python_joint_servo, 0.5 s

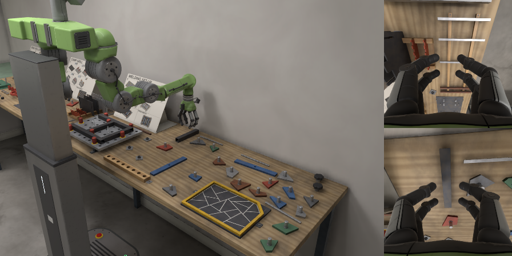R joints 0 20 57 16 142 114 -124, 617 -195 86, 0 0 -100, -6 -100 0, 44, tips 19 -30 146, 18 30 147, -18 30 147, -18 -30 146. L joints 61 -21 85 50 61 -149 -2, 275 550 155, 0 0 -100, -100 3 0, 34, tips 19 25 146, 18 -25 147, -18 -25 147, -18 25 147. Torso joints 793. Base. Camera -731 -1384 873, 69 59 -41, 65 -76 0
right.servo_j([-0.003, 0.346, 0.994, 0.287, 2.482, 1.993, -2.166])
right.gripper.move(0.044)
right.move_thumb(0.019, -0.030, 0.146)
right.move_index(0.018, 0.030, 0.147)
right.move_middle(-0.018, 0.030, 0.147)
right.move_ring(-0.018, -0.030, 0.146)
left.servo_j([1.070, -0.367, 1.479, 0.867, 1.070, -2.605, -0.033])
left.gripper.move(0.034)
left.move_thumb(0.019, 0.025, 0.146)
left.move_index(0.018, -0.025, 0.147)
left.move_middle(-0.018, -0.025, 0.147)
left.move_ring(-0.018, 0.025, 0.147)
torso.move(0.793)
base.move(0.000, 0.000, 0.000)

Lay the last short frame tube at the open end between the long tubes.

right.servo_j([-0.004, 0.354, 0.970, 0.287, 2.493, 1.970, -2.170])
right.move_thumb(0.019, -0.029, 0.146)
right.move_index(0.018, 0.030, 0.146)
right.move_ring(-0.018, -0.029, 0.146)
left.servo_j([1.070, -0.367, 1.477, 0.868, 1.070, -2.604, -0.033])
left.move_thumb(0.019, 0.026, 0.146)
left.move_index(0.018, -0.026, 0.146)
left.move_middle(-0.018, -0.025, 0.146)
left.move_ring(-0.018, 0.024, 0.147)
